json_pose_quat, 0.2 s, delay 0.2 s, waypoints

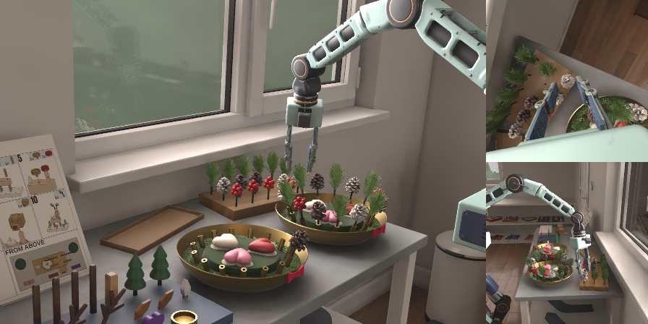R 680 -153 118, 12 -15 -98, -79 -61 0, 44. Base. Camera -306 1209 596, 63 -72 -28, -74 -67 6
{"arm": {"position": [0.680, -0.153, 0.118], "rotation": [0.040, 0.894, -0.438, 0.087], "gripper": 0.044}, "base": [0.000, 0.000, 0.000]}

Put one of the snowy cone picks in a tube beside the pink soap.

{"arm": {"position": [0.680, -0.153, 0.110], "rotation": [0.040, 0.894, -0.438, 0.088]}}
